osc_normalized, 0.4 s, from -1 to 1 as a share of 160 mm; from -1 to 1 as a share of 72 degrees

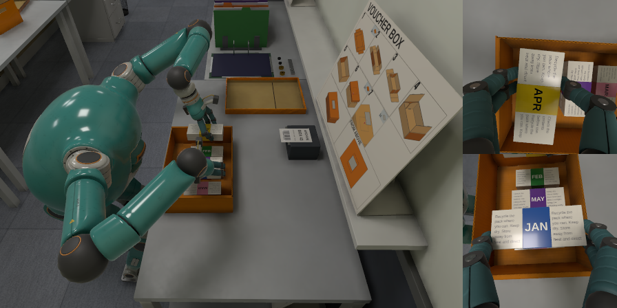R 408 -164 135, -1 60 -80, 100 1 0, 121, tips 0 -74 145, 12 64 147, -12 64 147. L 426 22 134, 37 0 -93, 2 -100 0, 48, tips 0 32 145, 12 -33 146, -12 -34 146. Base. Camera 516 -806 871, -2 70 -72, 100 1 -1

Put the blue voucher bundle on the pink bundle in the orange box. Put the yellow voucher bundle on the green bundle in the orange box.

[0.003, -0.005, -0.310, 0.000, 0.000, 0.000, -0.68, 0.000, 0.000, 0.000, 0.000, 0.000, 0.000, 0.000, 0.000, 0.000, -0.003, -0.003, -0.314, 0.000, 0.000, 0.000, 0.46, 0.000, 0.000, 0.000, 0.000, 0.000, 0.000, 0.000, 0.000, 0.000, 0.000, 0.000, 0.000]
